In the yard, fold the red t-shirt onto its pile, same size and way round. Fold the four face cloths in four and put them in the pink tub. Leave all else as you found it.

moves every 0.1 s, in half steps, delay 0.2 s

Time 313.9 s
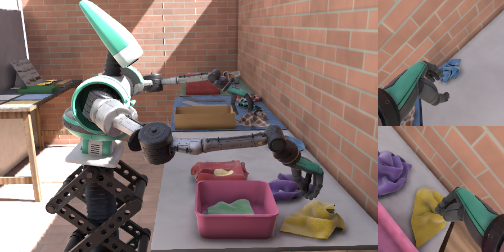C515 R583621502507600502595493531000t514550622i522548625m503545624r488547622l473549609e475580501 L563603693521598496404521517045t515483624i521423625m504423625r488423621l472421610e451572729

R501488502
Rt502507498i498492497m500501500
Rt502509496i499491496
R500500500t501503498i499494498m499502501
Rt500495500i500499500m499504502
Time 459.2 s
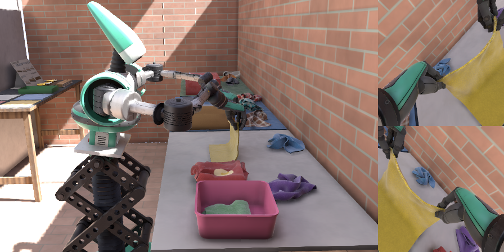C515 R550608636520598507592478533000t516537625i522550626m509551627r487547621l472549609e488570544 L551608694521598492408522534000t514456625i522446627m503452625r488453622l472451609e450562756

R508508498 L508506498
hold
R500500500
hold
hold
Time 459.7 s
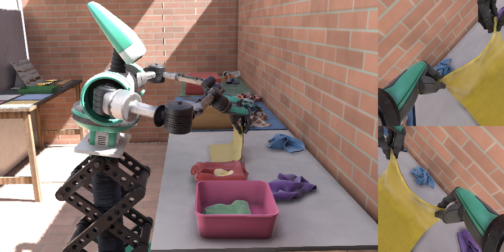C515 R554611636523597508591476533000t516537625i522550626m509552627r487547621l472549609e489572544 L555611693523597491409525534000t514456625i522446627m503452625r488453622l472451609e453563755

L500500500
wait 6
R490502498501504497500 L489502501
R480506496501508497500 L479506499499498498500
R471512496503512496500 L469512500498498496500
R467514496502512495500 L463514498497498495500
R464520495502512495500 L459518498497498495500
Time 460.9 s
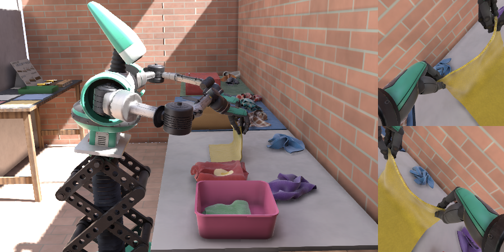C515 R553612636524597508592475531000t516537625i522550626m509552627r487547621l472549609e488573544 L553612693524597491409525533000t514456625i522446627m503452625r488453622l472451609e451564756

R464522495502512495500 L459522498499496494500
R464524495501514493500e496512500 L462526499499496494500
R465528497499512494500 L464528500497498495500
R467530496499510494500 L464530500497498495500
R467534496502510495500 L464532500497498495500
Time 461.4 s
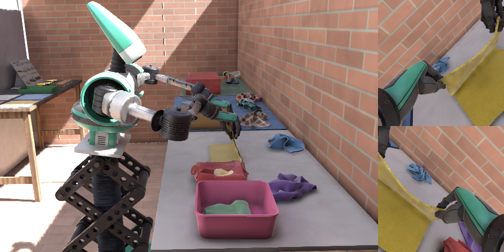C515 R544617634530595507593469520000t516537625i522550626m509552627r487547621l472549609e486578542 L543617693529595491410531530000t514456625i522446627m503452625r488453622l472451609e442565759

R471534496502510495500 L466532499497498495500
R473536495500508496500 L470534497497498495500
R474536497500506496500 L472536498500498496500
R477536498500504496500 L473536500500498496500
R479540497501504497500e497518504 L475538499
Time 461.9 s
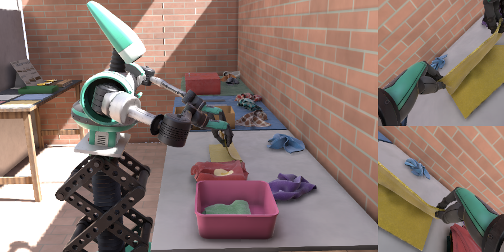C515 R536626633535593504593465511000t516537625i522550626m509552627r487547621l472549609e485583543 L535625693534593489411536527000t514456625i522446627m503452625r488453622l472451609e436567760

R480540496501504497500e497516504 L477538498498498496500
R483538497 L480538501
R486534498499502498500 L485532501
R490526498 L488526499
R494520496 L491520500499500498500
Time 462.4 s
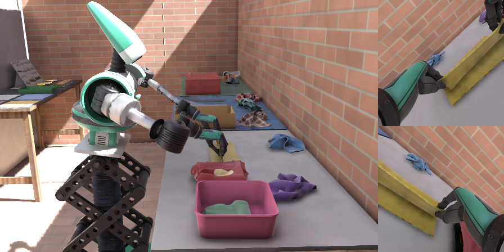C515 R531636632538592504592462508000t516537625i522550626m509552627r487547621l472549609e484589544 L529635692537592489411539525000t515456625i522446627m503452625r488453622l472451609e434569761

R498510496
R499504498 L498504501
hold
hold
hold
hold
